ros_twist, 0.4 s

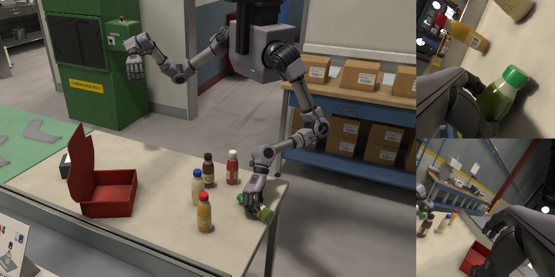R 533 -226 401, 8 44 -89, 34 83 44, 60, tips 15 9 124, 24 84 125, 5 84 125, -14 84 122, -36 85 110. L 347 458 31, -6 35 -93, -98 -18 0, 46, tips 15 -17 124, 23 -77 125, 5 -79 125, -13 -77 122, -33 -72 109. Base. Camera 1074 1305 966, -45 -75 -49, -86 52 -1

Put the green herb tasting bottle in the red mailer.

right_twist: {linear: {x: 0.000, y: 0.000, z: 0.000}, angular: {x: 0.00, y: 0.00, z: 0.00}}
right_gripper: {position: 0.060}
right_thumb: {thumb_x: 0.000, thumb_y: 0.000, thumb_z: 0.000}
right_index: {index_x: 0.000, index_y: 0.000, index_z: 0.000}
right_middle: {middle_x: 0.000, middle_y: 0.000, middle_z: 0.000}
right_ring: {ring_x: 0.000, ring_y: 0.000, ring_z: 0.000}
right_little: {little_x: 0.000, little_y: 0.000, little_z: 0.000}
left_twist: {linear: {x: 0.019, y: 0.002, z: 0.164}, angular: {x: 0.04, y: -0.03, z: 0.00}}
left_gripper: {position: 0.031}
left_thumb: {thumb_x: 0.000, thumb_y: 0.000, thumb_z: 0.000}
left_index: {index_x: 0.000, index_y: 0.000, index_z: 0.000}
left_middle: {middle_x: 0.000, middle_y: 0.000, middle_z: 0.000}
left_ring: {ring_x: 0.000, ring_y: 0.000, ring_z: 0.000}
left_little: {little_x: 0.000, little_y: 0.000, little_z: 0.000}
cmd_vel: {linear: {x: 0.000, y: 0.000}, angular: {z: 0.000}}
